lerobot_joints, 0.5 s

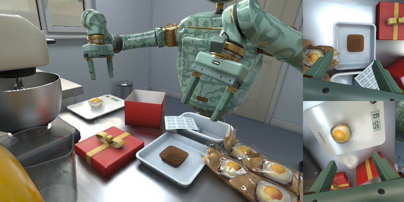R joints 82 54 -53 99 -135 124 -88, 539 -281 148, 7 23 -97, -100 7 -5, 71. L joints 86 38 -57 101 -147 115 5, 589 164 159, 31 -20 -93, -22 -97 13, 79. Torso joints 228. Camera 972 316 327, -73 -57 -37, -63 78 3
{"right_j1.pos": 82.1, "right_j2.pos": 53.5, "right_j3.pos": -52.6, "right_j4.pos": 98.8, "right_j5.pos": -135.0, "right_j6.pos": 124.1, "right_j7.pos": -88.2, "right_grip.pos": 65, "left_j1.pos": 85.6, "left_j2.pos": 37.6, "left_j3.pos": -57.2, "left_j4.pos": 100.8, "left_j5.pos": -147.3, "left_j6.pos": 115.3, "left_j7.pos": 5.3, "left_grip.pos": 72, "t1.pos": 228.3}

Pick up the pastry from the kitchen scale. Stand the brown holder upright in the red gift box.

{"right_j1.pos": 89.5, "right_j2.pos": 47.0, "right_j3.pos": -67.4, "right_j4.pos": 89.1, "right_j5.pos": -145.4, "right_j6.pos": 128.0, "right_j7.pos": -96.0, "right_grip.pos": 65, "left_j1.pos": 94.1, "left_j2.pos": 22.8, "left_j3.pos": -73.9, "left_j4.pos": 73.5, "left_j5.pos": -143.3, "left_j6.pos": 118.2, "left_j7.pos": 7.3, "left_grip.pos": 72, "t1.pos": 227.9}
